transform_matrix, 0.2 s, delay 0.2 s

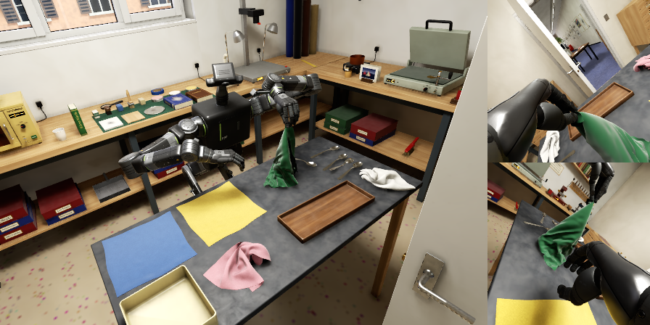R 422 -190 118, 16 37 -92, 37 84 40, 34, tips 15 22 124, 22 71 125, 4 71 125, -12 72 122, -28 74 110. L 504 46 279, 45 -11 -89, -86 22 -46, 0, tips 17 -39 126, 23 -52 126, 6 -47 126, -13 -47 122, -27 -49 109. Base. Camera 1319 -738 823, -70 46 -54, 59 80 -8
right matrix: -0.913 0.374 0.163 0.422 0.408 0.836 0.366 -0.190 0.000 0.401 -0.916 0.118; gripper: 0.034; thumb: 0.015 0.022 0.124; index: 0.022 0.071 0.125; middle: 0.004 0.071 0.125; ring: -0.012 0.072 0.122; little: -0.028 0.074 0.110
left matrix: -0.248 -0.859 0.448 0.504 -0.969 0.223 -0.108 0.046 -0.006 -0.461 -0.888 0.279; gripper: 0.000; thumb: 0.017 -0.039 0.126; index: 0.023 -0.052 0.126; middle: 0.006 -0.047 0.126; ring: -0.013 -0.047 0.122; little: -0.027 -0.049 0.109
base: 0.000 0.000 0.000

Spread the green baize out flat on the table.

right matrix: -0.948 0.275 0.160 0.440 0.318 0.813 0.488 -0.208 0.004 0.514 -0.858 0.132
left matrix: -0.306 -0.746 0.592 0.515 -0.952 0.242 -0.187 0.031 -0.004 -0.621 -0.784 0.355; thumb: 0.020 -0.078 0.105; index: 0.018 -0.030 0.116; middle: 0.005 -0.038 0.120; ring: -0.013 -0.048 0.122; little: -0.027 -0.050 0.109
